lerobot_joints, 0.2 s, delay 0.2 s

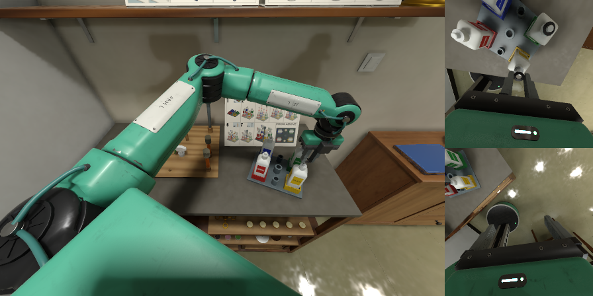R joints -9 130 25 112 131 -87 33, 452 -368 1293, 0 0 -100, 0 -100 0, 110. L joints 101 7 -102 83 -78 81 -78, 589 -67 1064, 0 1 -100, 48 -88 -1, 23. Torso joints 696. Base. Head 29 46. Camera 126 37 1488, 61 34 -72, 49 -87 0
{"right_j1.pos": -8.6, "right_j2.pos": 129.6, "right_j3.pos": 25.2, "right_j4.pos": 111.8, "right_j5.pos": 131.0, "right_j6.pos": -86.6, "right_j7.pos": 32.7, "right_grip.pos": 100, "left_j1.pos": 101.3, "left_j2.pos": 7.0, "left_j3.pos": -102.4, "left_j4.pos": 83.0, "left_j5.pos": -77.9, "left_j6.pos": 80.9, "left_j7.pos": -77.7, "left_grip.pos": 21, "t1.pos": 695.6, "forward.pos": 0.0, "left.pos": 0.0, "turn_left.pos": 0.0, "pan.pos": 29.1, "tilt.pos": 45.8}

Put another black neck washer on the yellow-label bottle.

{"right_j1.pos": -8.6, "right_j2.pos": 129.6, "right_j3.pos": 25.3, "right_j4.pos": 111.8, "right_j5.pos": 131.0, "right_j6.pos": -86.6, "right_j7.pos": 32.6, "right_grip.pos": 100, "left_j1.pos": 100.5, "left_j2.pos": 7.1, "left_j3.pos": -102.8, "left_j4.pos": 83.2, "left_j5.pos": -78.6, "left_j6.pos": 80.3, "left_j7.pos": -77.6, "left_grip.pos": 19, "t1.pos": 695.6, "forward.pos": 0.1, "left.pos": 0.0, "turn_left.pos": 0.0, "pan.pos": 29.0, "tilt.pos": 45.8}
